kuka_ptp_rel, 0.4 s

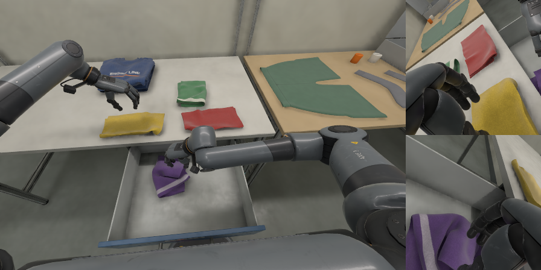R joints 54 44 -82 120 42 -46 26, 423 69 795, 0 -1 -100, 35 94 -1, 40, tips 17 18 124, 26 75 124, 6 75 124, -15 75 121. L joints 57 64 -46 80 113 -75 -58, 626 262 946, 0 -3 -100, -19 98 -3, 42, tips 17 -18 124, 26 -76 125, 6 -76 125, -15 -76 121. Torso joints 617. Base. Head -5 52. Camera 125 -6 1365, 61 -5 -79, -9 -100 0

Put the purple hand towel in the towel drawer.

R: PTP_REL {A1 -6.23, A2 8.91, A3 1.50, A4 5.82, A5 -5.76, A6 1.57, A7 3.32}
R: GRIP(40.2)
L: PTP_REL {A1 0.00, A2 0.02, A3 0.00, A4 0.05, A5 -0.01, A6 0.01, A7 0.04}
L: GRIP(42.3)
